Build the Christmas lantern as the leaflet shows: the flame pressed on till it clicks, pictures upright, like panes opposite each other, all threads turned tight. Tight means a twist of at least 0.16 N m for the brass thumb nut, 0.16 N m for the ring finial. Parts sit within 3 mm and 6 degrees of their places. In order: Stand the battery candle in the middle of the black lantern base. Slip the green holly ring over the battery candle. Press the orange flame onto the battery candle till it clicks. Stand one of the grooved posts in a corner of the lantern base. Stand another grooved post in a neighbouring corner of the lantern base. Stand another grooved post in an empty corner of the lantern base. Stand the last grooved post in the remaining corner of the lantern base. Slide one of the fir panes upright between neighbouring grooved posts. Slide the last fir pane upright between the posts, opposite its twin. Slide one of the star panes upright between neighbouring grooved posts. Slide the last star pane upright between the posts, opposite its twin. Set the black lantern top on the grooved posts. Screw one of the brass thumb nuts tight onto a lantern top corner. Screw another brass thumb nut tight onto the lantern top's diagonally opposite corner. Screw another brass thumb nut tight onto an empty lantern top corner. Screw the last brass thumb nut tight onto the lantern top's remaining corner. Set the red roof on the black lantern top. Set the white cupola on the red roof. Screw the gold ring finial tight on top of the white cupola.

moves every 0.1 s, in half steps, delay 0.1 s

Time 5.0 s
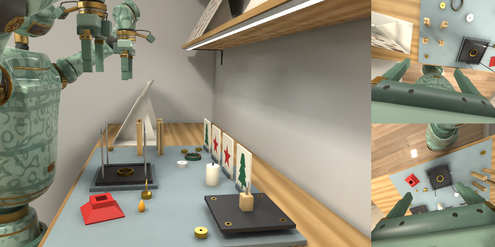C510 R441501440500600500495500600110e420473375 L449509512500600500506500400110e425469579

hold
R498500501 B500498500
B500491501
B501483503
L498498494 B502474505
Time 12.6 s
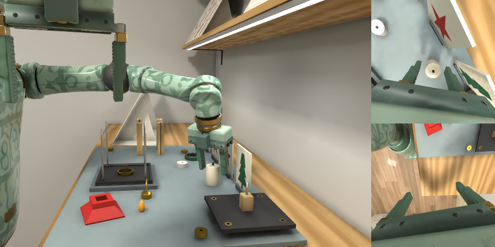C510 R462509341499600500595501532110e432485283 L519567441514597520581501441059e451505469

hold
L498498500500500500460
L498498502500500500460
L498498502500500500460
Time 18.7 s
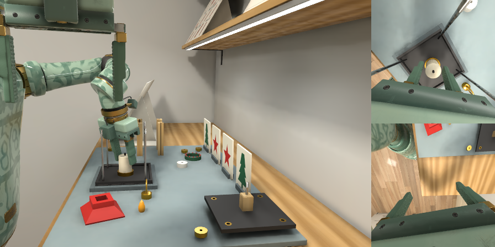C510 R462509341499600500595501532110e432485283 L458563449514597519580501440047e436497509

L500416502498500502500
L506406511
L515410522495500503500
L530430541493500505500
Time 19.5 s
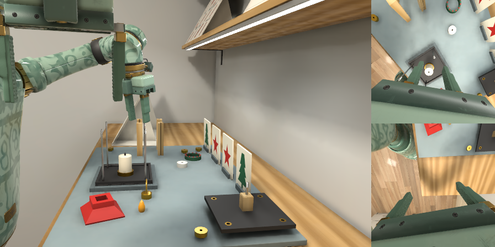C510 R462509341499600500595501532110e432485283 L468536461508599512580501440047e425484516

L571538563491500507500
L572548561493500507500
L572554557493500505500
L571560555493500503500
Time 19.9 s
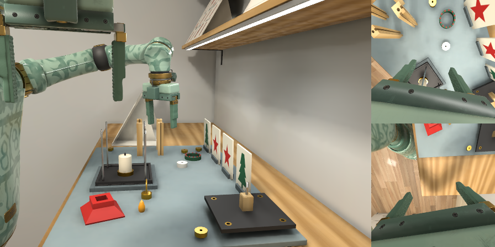C510 R462509341499600500595501532110e432485283 L484544476503600506580501440082e426490518

L567562555493500503500
L562564556
L560564556498498500500
L549556552
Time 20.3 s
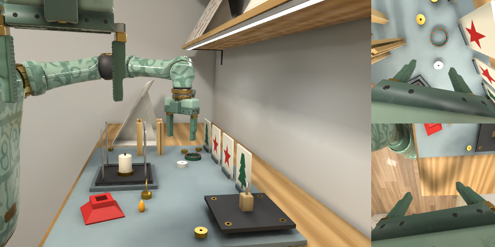C510 R462509341499600500595501532110e432485283 L498557488499600501580501440082e431497514

L536546544
L521534534
L511522522
L505510509
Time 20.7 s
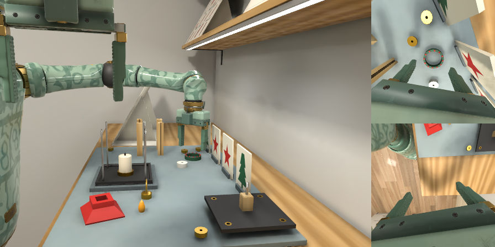C510 R462509341499600500595501532110e432485283 L506567498499600500581501441082e436504510

hold
hold
hold
hold
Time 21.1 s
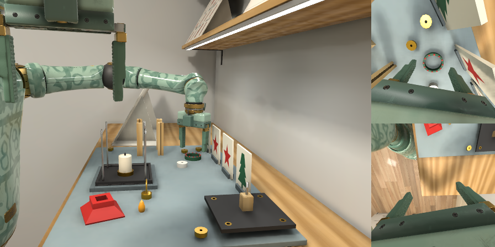C510 R462509341499600500595501532110e432485283 L507568499500600500581501441082e436505510

L500508500
L500518498
L500526498
L500530500
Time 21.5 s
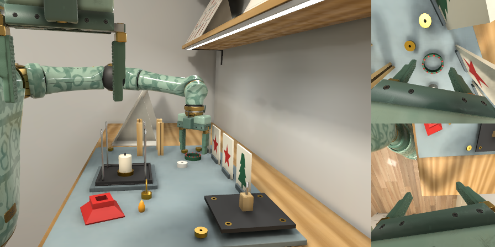C510 R462509341499600500595501532110e432485283 L507571499500600500581501441082e436506509

L500524500
L498514500
L498506500
L500500500
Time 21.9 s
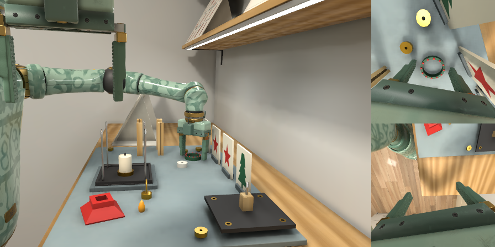C510 R462509341499600500595501532110e432485283 L507576499499600500581501441082e437509509

hold
L500498500502502500460
L498498500502502500460
L498498500500500500460
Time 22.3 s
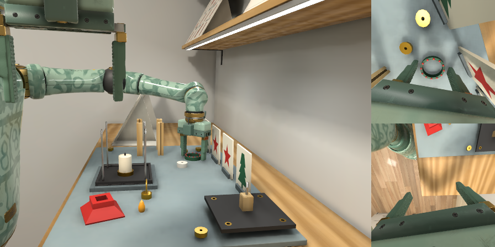C510 R462509341499600500595501532110e432485283 L507576499499600501580501440060e437509509

L500500500500500500490
L500500500500500500490
L498500500500500500490
L498498500
hold
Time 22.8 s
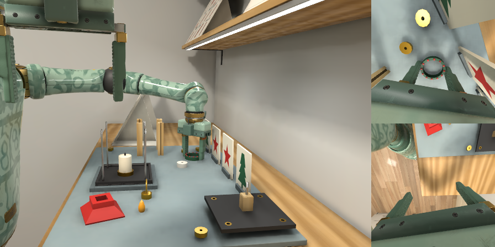C510 R462509341499600500595501532110e432485283 L507576499499600501580501440058e437509509

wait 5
L498498500
hold
hold
hold
L498486500
L496468499
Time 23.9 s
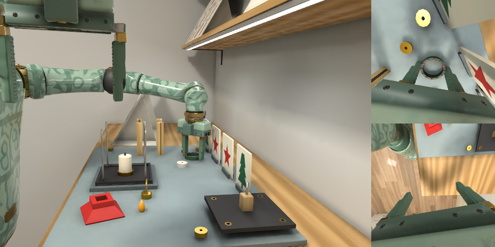C510 R462509341499600500595501532110e432485283 L507575499499600501580501440058e437508509

L489444494500496500500
L478426487500490500500
L466416473500482500500
L457416461498476502500
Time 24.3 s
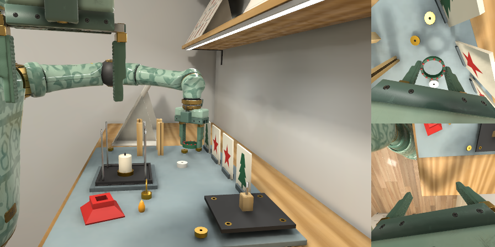C510 R462509341499600500595501532110e432485283 L504562497500600501583501445058e435502512

L453420452498472502500e477464519
L447426447500470502500e477470517
L444432443500466502500
L441434438500464502500
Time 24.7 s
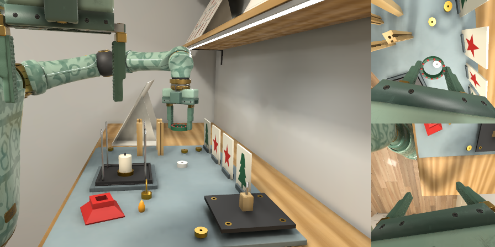C510 R462509341499600500595501532110e432485283 L494546486500600501593500463058e429494516

L437440438500464502500
L435448436498464502500
L431458433498466502500
L428468430500468502500
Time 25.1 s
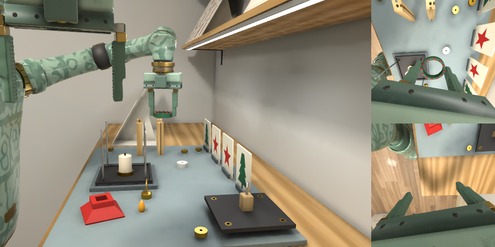C510 R462509341499600500595501532110e432485283 L481534473500600501599500490058e425488518

L424484430500470502500
L424502430498474500500
L429530437498480502500
L439556446498486502500
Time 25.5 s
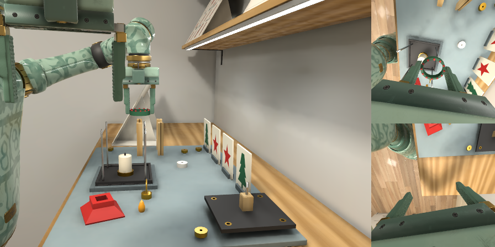C510 R462509341499600500595501532110e432485283 L465532458501600501599499510058e425487518

L460576458
L477588468
L489588480
L496580489
